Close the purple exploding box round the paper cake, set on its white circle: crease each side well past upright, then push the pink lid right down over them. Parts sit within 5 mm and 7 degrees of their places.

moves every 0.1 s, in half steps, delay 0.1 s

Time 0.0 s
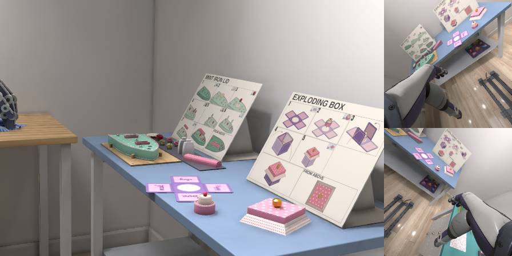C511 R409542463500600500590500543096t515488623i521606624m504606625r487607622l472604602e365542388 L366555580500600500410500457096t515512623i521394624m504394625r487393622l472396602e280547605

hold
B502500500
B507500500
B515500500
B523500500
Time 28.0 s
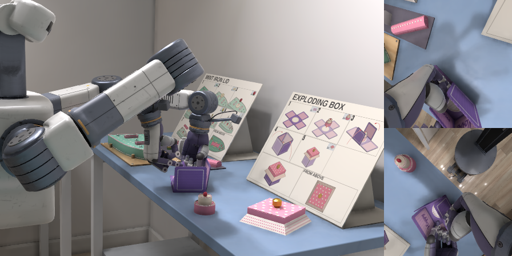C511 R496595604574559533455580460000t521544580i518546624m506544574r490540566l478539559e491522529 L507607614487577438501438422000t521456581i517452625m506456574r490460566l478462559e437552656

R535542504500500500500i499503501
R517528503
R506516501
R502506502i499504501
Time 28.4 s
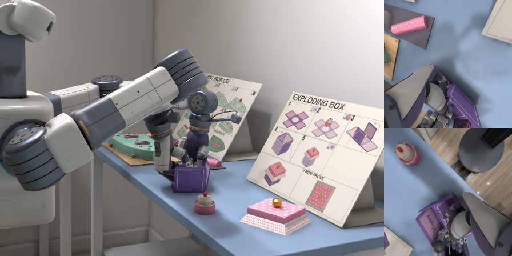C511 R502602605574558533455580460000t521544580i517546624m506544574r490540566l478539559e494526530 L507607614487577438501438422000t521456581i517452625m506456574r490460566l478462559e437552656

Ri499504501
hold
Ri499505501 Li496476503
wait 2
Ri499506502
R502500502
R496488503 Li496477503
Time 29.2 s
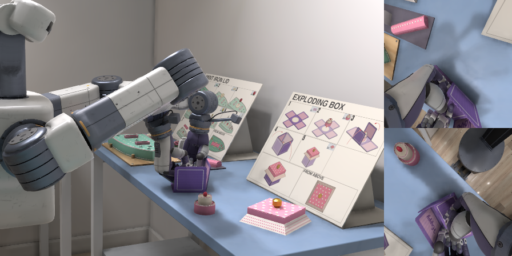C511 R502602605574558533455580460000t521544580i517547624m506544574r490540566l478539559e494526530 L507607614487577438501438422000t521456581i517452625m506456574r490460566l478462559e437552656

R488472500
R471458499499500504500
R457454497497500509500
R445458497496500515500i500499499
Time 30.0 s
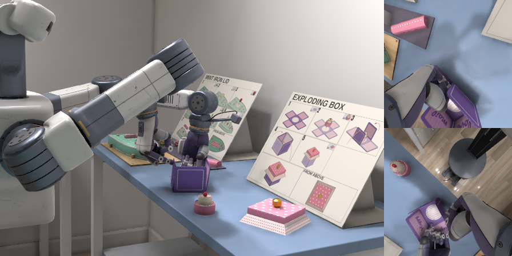C511 R486590603567568532446573458000t521544580i517550625m506544574r490540566l478539559e492521529 L507607614487577438501438422000t521456581i517452625m506456574r490460566l478462559e437552656

R491478495520494485500 Li496478503
R513482494528492473500
R527496491530490473500i500502501
R537508490530490473500i500502501
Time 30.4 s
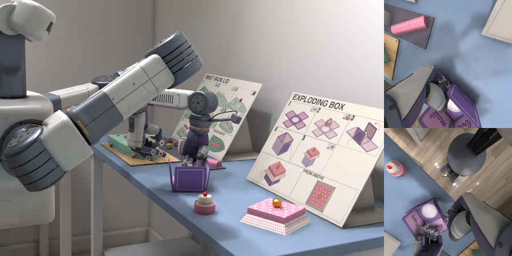C511 R483586603569559541452580464000t521544580i518546624m506544574r490540566l478539559e491517524 L507607614487577438501438422000t521456581i517452625m506456574r490460566l478462559e437552656

R536516488528492473500
R523522492519494483500
R510526498e502498498
R504526501
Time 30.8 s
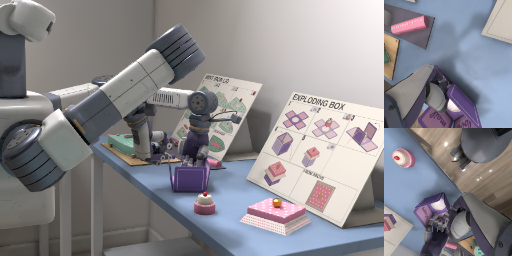C511 R489587601575538554469592478000t521544580i518548624m506544574r490540566l478539559e492514518 L507607614487577438501438422000t521456581i517452625m506456574r490460566l478462559e437552656

R502524502
R502518502 L499510496
L500506488
Ri499505502 L501498480
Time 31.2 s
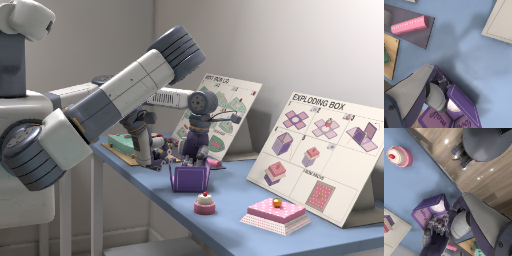C511 R489591601575537554470593479000t521544580i518542622m506544574r490540566l478539559e492515519 L507607614487577438501438422000t521456581i517451625m506456574r490460566l478462559e437551656

Ri498509503 L498490476502502502500i497481503
Ri498511504 L488472504504510497500i497483502
Ri497512504 L476456540507516493500i498490501
L466450575509520490500i500502499
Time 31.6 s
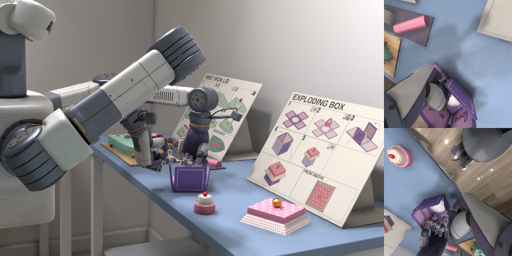C511 R489591601575537554469593479000t521543581i518542622m506544574r490540566l478539559e492515519 L506604611486579440500439421000t521456581i515437628m506456574r490460566l478462559e437550655

Ri497513504 L459462582509522490500i502513498
Ri498511504 L455486583509522490500i502514497e432490544
Ri497512504 L455506581509522490500
L462524565507518491500i501506498
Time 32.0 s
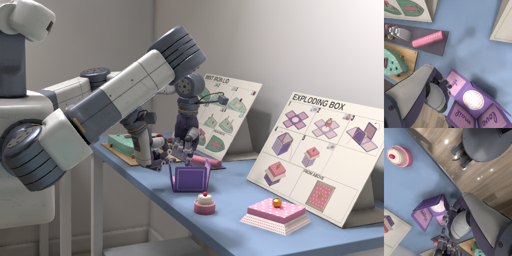C511 R489591601575537554469593478000t521543580i518543623m506544574r490540566l478539559e492515519 L498596627484583447484444419000t521456581i516446626m506456574r490460566l478462559e425546664

R502508502i497514504 L473534547507516493500
Ri497515504 L486536523505512495500
L495532509504508497500
Ri497516504 L500520502
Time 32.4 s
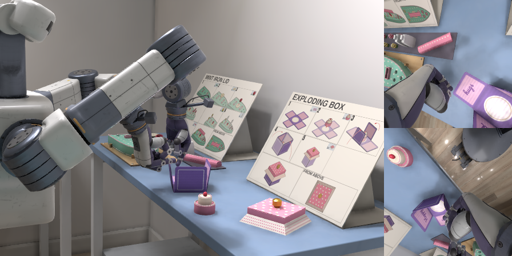C511 R489591601575537554469593478000t521543580i518544623m506544574r490540566l478539559e492515519 L492601637483586452472449419000t521456581i517453624m506456574r490460566l478462559e415549670

Ri497517504
Ri496518504 L502504502500500500500
L502502500
Ri497516504
hold
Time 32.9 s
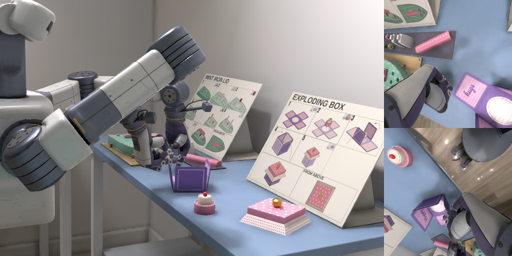C511 R489590601575537554469593478000t521543580i518545624m506544574r490540566l478539559e492515519 L492604637483587453470450419000t521456581i517452624m506456574r490460566l478462559e415550670

L502502502
Ri497517504 L503504504
hold
hold
Ri496518504
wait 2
R511510502i496519504 L502510500500498500500
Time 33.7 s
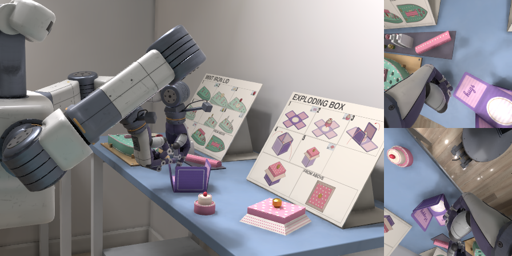C511 R489590601575537554469593478000t521544580i518545624m506544574r490540566l478539559e492515519 L492604637483587453470450419000t521456581i517452624m506456574r490460566l478462559e415550670

R517510503 L500518500
Ri496519504 L500522500500498500500
Ri496520504 L502522498
L503514495
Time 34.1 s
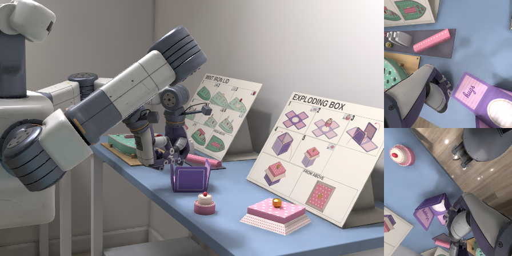C511 R491590601575537554469593478000t521544580i518546624m506544574r490540566l478539559e493515518 L492607637483587453471450418000t521456581i517453624m506456574r490460566l478462559e415552670

L503508491i500498501
Ri496521504 L504504489
L504504487i500498501
R504514501 L505498491
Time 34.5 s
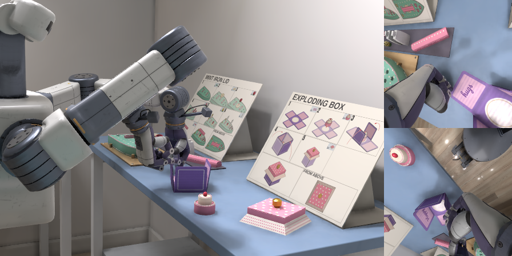C511 R490590601575537554470593479000t521544580i517546624m506544574r490540566l478539559e493515518 L492608635484587453471450418000t521456581i518454624m506456574r490460566l478462559e416552670

L503492493i499498501
L503484495
Ri496520504 L503474493e501480496
L504462489
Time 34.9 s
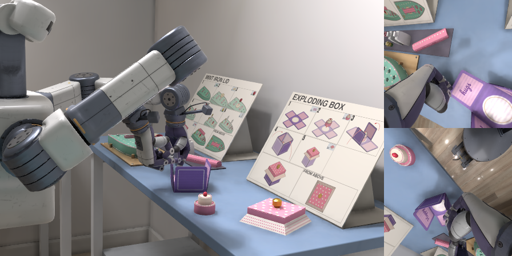C511 R491590601575537554469593478000t521544580i517546624m506544574r490540566l478539559e493515518 L492605634483587453471450418000t521456581i517450625m506456574r490460566l478462559e416551670

L507454483i500502499
L510450472
Ri496519504 L509454468
L503476495
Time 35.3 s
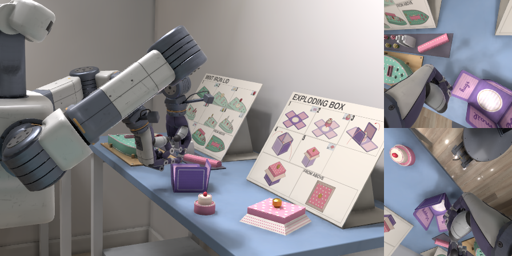C511 R491590601575537554470593478000t521544580i517546624m506544574r490540566l478539559e493515518 L493595630484587453471451418000t521456581i517453624m506456574r490460566l478462559e418545667

L499508531
L494554550i500499501
Ri497518504 L494586539e484532515
L500570510e495524507
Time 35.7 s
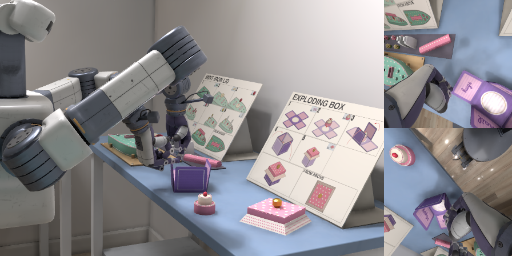C511 R491590601575537554470593478000t521544580i517546624m506544574r490540566l478539559e493515518 L492600635483587453471450418000t521456581i517454624m506456574r490460566l478462559e416547669

L506528487498500500500
Ri497517504 L512488478490500500500i500499500
L515468481482500499500
L518452473475500498500
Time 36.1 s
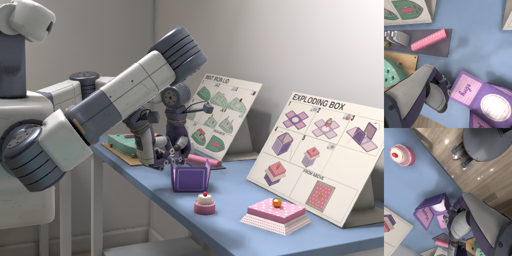C511 R491590601575537554469593479000t521544580i518546624m506544574r490540566l478539559e493515518 L493604633483585449471447421000t521456581i518453624m506456574r490460566l478462559e416550669

Ri497516504 L517444459473500498500i499497501
L518448440471500499500i499496501
Ri497516503 L519466430473500498500i499497501
Ri497517504 L516492424473500498500i499498501e523506490
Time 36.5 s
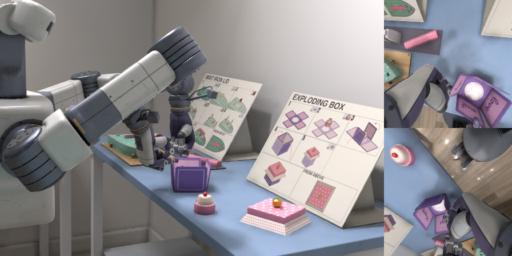C511 R491590601575537554469593478000t521544580i518544623m506544574r490540566l478539559e493515518 L496593623484574435470434431000t521456581i517448625m506456574r490460566l478462559e419550668

L514514425476500500500i501505499
L511536431482500501500i501507498
L510548440
L507546458i501504498
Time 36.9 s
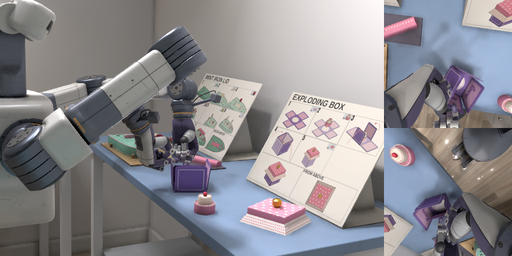C511 R491590601575537554469593479000t521544580i518545624m506544574r490540566l478539559e493515518 L498596608484565425470425441000t521456581i517452625m506456574r490460566l478462559e423552666

L504536477i500502499
L503522493
L502510500i500499501
hold
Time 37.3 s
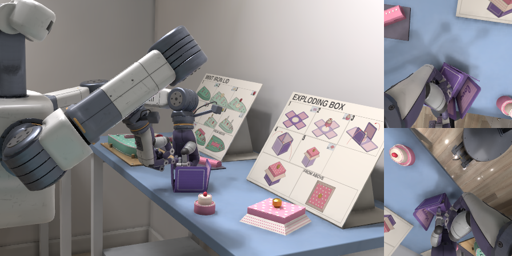C511 R491590601575537554469593479000t521544580i518545624m506544574r490540566l478539559e493515518 L499602603484565425470425441000t521456581i518456623m506456574r490460566l478462559e426555665

hold
Li500499500
Li499498500
hold
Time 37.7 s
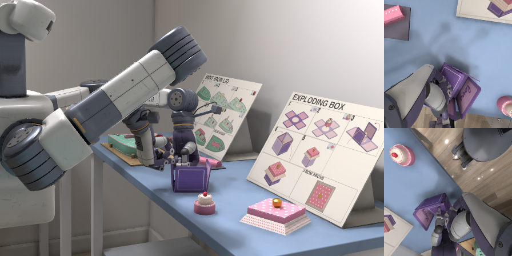C511 R491590601575537554469593479000t521544580i518545624m506544574r490540566l478539559e493515518 L499602603484565425470425441000t521456581i518455623m506456574r490460566l478462559e426556665

Li499497501
Li499495502
L504502501
Li499498500
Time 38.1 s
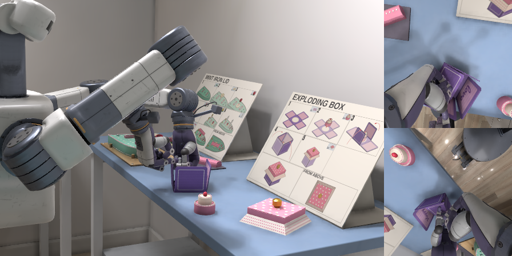C511 R491590601575537554469593479000t521544580i518545624m506544574r490540566l478539559e493515518 L499602603484565425470425441000t521456581i517451625m506456574r490460566l478462559e426556665

L502502502
L501500504
L501488508i501505498
L501472516i501507498
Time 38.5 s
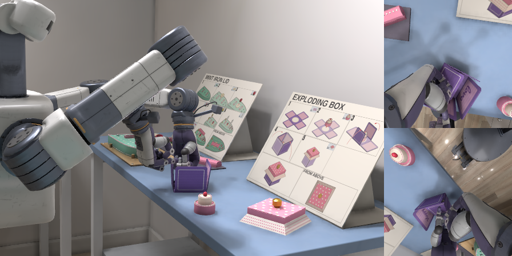C511 R491590601575537554469593479000t521544580i518545624m506544574r490540566l478539559e493515518 L499601604484565425470425441000t521456581i517451624m506456574r490460566l478462559e426555665

L499458533504500499500i499499501
L496454547506500499500i500499501
L495458558512500500500e481468505
R502510502 L495466566514500502500e481470505
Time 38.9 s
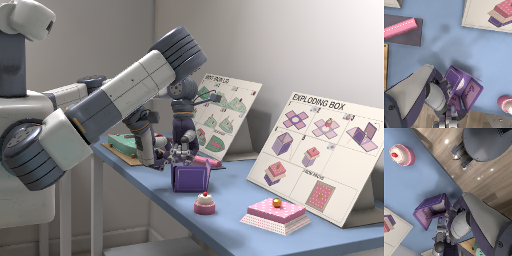C511 R491590601575537554469593479000t521544580i518545623m506544574r490540566l478539559e493515518 L498594611485567427470427439000t521456581i517453624m506456574r490460566l478462559e423552666

R504504501 L495478566517500503500e486474502
R507498505 L495486566516500501500
R511486506i497516503 L492484576506500501500
R509476507498500500500i497516503 L487476591494500499500
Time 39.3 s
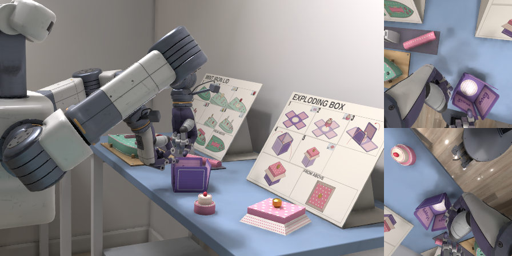C511 R491589601575538554469593478000t521544580i517549625m506544574r490540566l478539559e493515518 L497589624484574435470434431000t521456581i518453624m506456574r490460566l478462559e420547667

R504462501492490499500 L474476602486500500500
R494454491484480499500i500499500 L461480596486500498500
R484458474480474499500i501492498 L456486576488500498500
R474468466478472500500i501491498 L461490559490502500500e456502515
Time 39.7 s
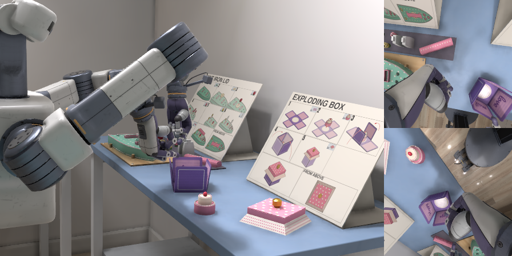C511 R491581600569543559472590467000t521544580i516555627m506544574r490540566l478539559e492512513 L491584644485568428470428438000t521456581i518453624m506456574r490460566l478462559e409550673

R471478460476472500500i501493498 L470494541492502501500e469498509
R471480460476474500500 L479496532494500501500e481504507
R469482459478474500500 L488498516e487504504
R471482460478474500500
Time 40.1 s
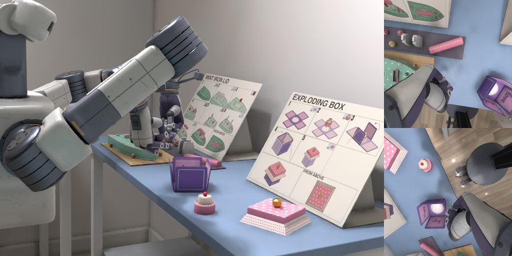C511 R485578593559551562479584450000t521544580i517547624m506544574r490540566l478539559e492511509 L486583651484564425470425441000t521456581i518453624m506456574r490460566l478462559e405550674

R476484467482478499500
R484488476486484500500
R490494488 L500502500
hold
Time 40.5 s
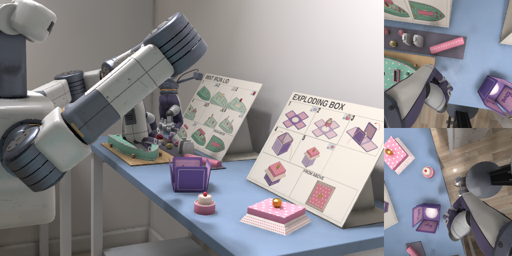C511 R480575587550559564487578438000t521544580i517547624m506544574r490540566l478539559e491509505 L486583651484564425470425441000t521456581i518453624m506456574r490460566l478462559e404550674

hold
R500502502500500500500
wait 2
R500500500
R498498498 L498500498
hold
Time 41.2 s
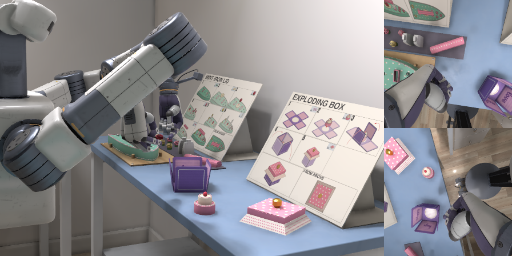C511 R480575587550559564487578438000t521544580i517547624m506544574r490540566l478539559e491509504 L486583651484565425470425441000t521456581i518453624m506456574r490460566l478462559e404550674

hold
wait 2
Rt500500502i499504501
Rt499498517i498518504m500501511
Rt497482538i501538505m499510532
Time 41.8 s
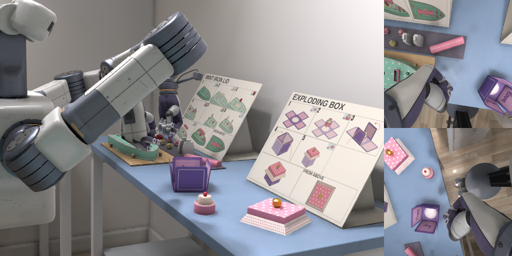C511 R480575587550559564487578438000t521544581i517548624m506544575r490540566l478539559e491509504 L486583651484565425470425441000t521456581i518453624m506456574r490460566l478462559e404550674

Rt495454541i505551501m499539547l501500500
Rt496450527m500559539
Rt498462508i505521497m501553519
Rt499481498i503512497m501526504
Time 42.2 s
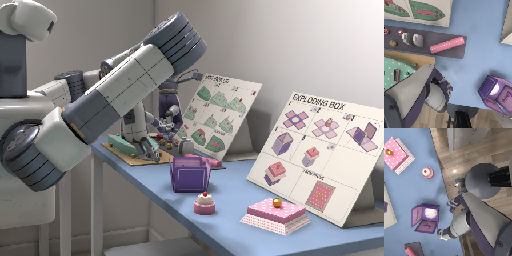C511 R480575587550559564487578438087t516496625i522599626m505596626r490540566l478539559e491509504 L486583651484565425470425441000t521456581i518453624m506456574r490460566l478462559e404550674

Ri502507498m501510499
hold
hold
R507500495496492499500t500511501i500488501m500488500
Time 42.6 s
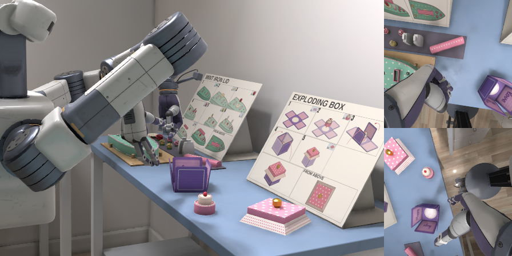C511 R480575587550559564487578438096t515488623i523605624m506605625r490540566l478539559e491509504 L486583651484565425470425441000t521456581i518453624m506456574r490460566l478462559e404550674

R514502488489482498500i500488501m500488500
R523502480483472495500t500514501i500488500m500488500e510504476
R530502473478464491500t500511500i500490500m500488500
R535500468474456490500t500512500i500489500m500488500
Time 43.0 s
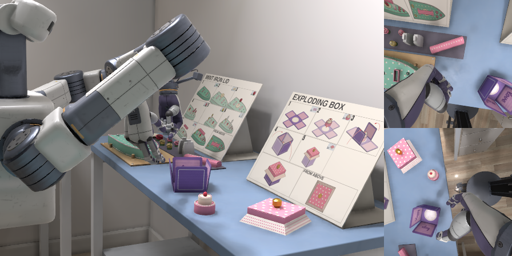C511 R482575584542563565498573431076t515501625i523592625m506593625r490540566l478539559e493510502 L486583651484564425470425441000t521456581i518453624m506456574r490460566l478462559e404550674

R541502465472452490500t500503500i500499500m500497500
R541502465472450490500t500511500i500495500m500496500r500500499l501500499
R541502465470448491500t500503500i500496500m500496500r500500499l501500500
R541500467470450489500i500496500r501500500
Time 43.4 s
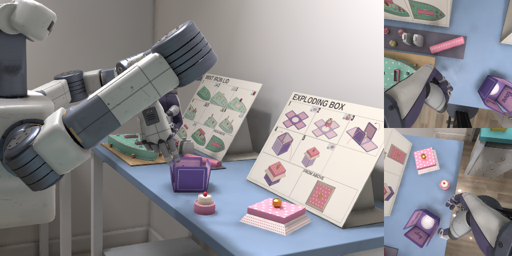C511 R489576577525573564527558423058t515512625i523585626m506585625r490540566l479539559e496513494 L486583651484564425470425441000t521456581i518453624m506456574r490460566l478462559e404550674

R541500467470450489500t500502500r500500501
R541502467470450489500t501518497i500492499m500492498r500500498l500500499e504510463
R539504467470448491500t500499500i500499500m500499500r499500500l500500501e504510463
R539504467472448488500t500497500m500501500e502510465
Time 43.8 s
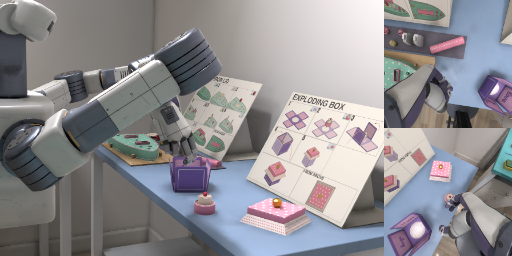C511 R497577570510584553557539428041t516521624i523578625m506577625r490540565l479539559e498516486 L486583651484565425470425441000t521456581i518453624m506456574r490460566l478462559e404550674

R539504467470448489500i500503500r500500501l500500501
R537506469470450489500
R536508470470450491500
R536514470472450490500
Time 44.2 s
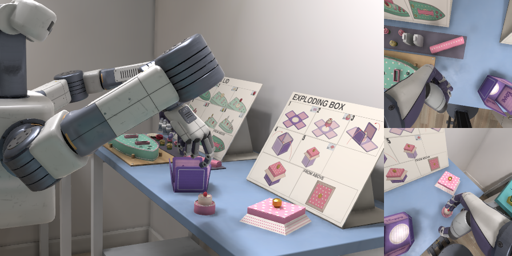C511 R504578563500593537582521447051t515514624i523580625m506580625r490540566l479539560e499518479 L486583651484565425470425441000t521456581i518453624m506456574r490460566l478462559e404550674

R534520472472450488500
R527530479470448489500
R518538487470450489500e505510493
R509540494474454490500e504508501 L500500502
